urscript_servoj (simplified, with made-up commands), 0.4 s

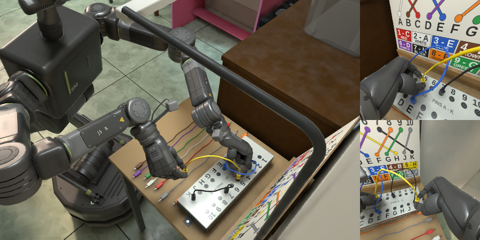R joints 125 41 -112 117 57 -84 147, 568 -178 167, 44 29 -85, 54 -84 -1, 1, tips 16 36 124, 16 58 126, 7 45 62, -10 43 56, -22 41 51. L joints 96 5 -93 61 49 -56 106, 715 -72 78, 22 -47 -85, -91 -42 0, 0, tips 14 -36 125, 17 -57 126, 7 -45 63, -10 -43 55, -22 -42 51. Torso joints 175. Base. Camera 714 -543 900, -24 57 -79, 92 39 0
right: servoj([2.1865, 0.7179, -1.9577, 2.0455, 1.0034, -1.4617, 2.5705])
right: rq_move(253)
right: set_thumb([0.016, 0.036, 0.124])
right: set_index([0.016, 0.058, 0.126])
right: set_middle([0.007, 0.045, 0.062])
right: set_ring([-0.010, 0.043, 0.056])
right: set_little([-0.022, 0.041, 0.051])
left: servoj([1.6826, 0.0814, -1.6210, 1.0654, 0.8506, -0.9820, 1.8506])
left: rq_move(255)
left: set_thumb([0.014, -0.036, 0.125])
left: set_index([0.017, -0.057, 0.126])
left: set_middle([0.007, -0.045, 0.063])
left: set_ring([-0.010, -0.043, 0.055])
left: set_little([-0.022, -0.042, 0.051])
set_torso([0.175])
set_base([0.000, 0.000, 0.0000])

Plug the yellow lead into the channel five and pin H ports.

right: servoj([2.1867, 0.7177, -1.9574, 2.0443, 1.0040, -1.4612, 2.5694])
right: rq_move(254)
right: set_thumb([0.017, 0.046, 0.121])
right: set_index([0.017, 0.049, 0.123])
right: set_middle([0.006, 0.045, 0.062])
right: set_little([-0.021, 0.041, 0.052])
left: servoj([1.6651, 0.0801, -1.6254, 1.0578, 0.8357, -0.9686, 1.8562])
left: rq_move(254)
left: set_thumb([0.018, -0.064, 0.112])
left: set_index([0.022, -0.029, 0.112])
left: set_middle([0.006, -0.045, 0.063])
left: set_ring([-0.011, -0.043, 0.055])
set_base([0.000, 0.000, -0.0002])
